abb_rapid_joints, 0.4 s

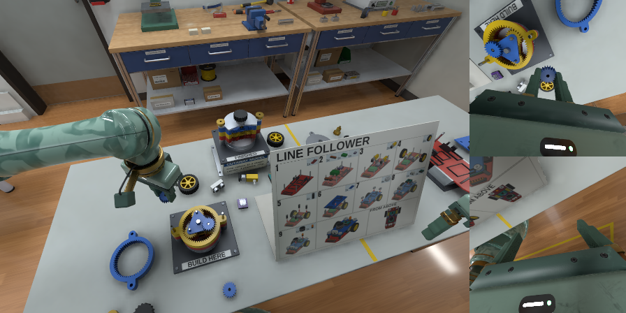R joints -6 52 26 115 164 164 111, 298 -496 115, -11 0 -99, 1 -100 0, 110. L joints 78 46 -83 124 111 -112 91, 386 171 136, 1 0 -100, 39 92 1, 27. Torso joints 335. Base. Head 0 50. Camera 144 0 567, 64 0 -77, 0 -100 0
T_ROB_R: MoveAbsJ [-6.4,51.7,26.1,114.8,164.1,163.8,110.6], vmax, fine, tool0;
T_ROB_R: g_MoveTo 110.0;
T_ROB_L: MoveAbsJ [78.2,45.7,-82.8,123.9,111.4,-112.3,91.2], vmax, fine, tool0;
T_ROB_L: g_MoveTo 26.6;
Set_torso [335.4];
Set_base [0.0,0.0,0.0];
Set_head [0.1,50.0];

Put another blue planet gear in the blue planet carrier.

T_ROB_R: MoveAbsJ [-6.4,51.7,26.1,115.0,164.1,163.9,110.7], vmax, fine, tool0;
T_ROB_L: MoveAbsJ [80.3,33.1,-89.3,122.7,108.7,-109.9,116.6], vmax, fine, tool0;
T_ROB_L: g_MoveTo 0.9;
Set_base [0.1,0.0,0.0];
Set_head [-0.1,50.1];
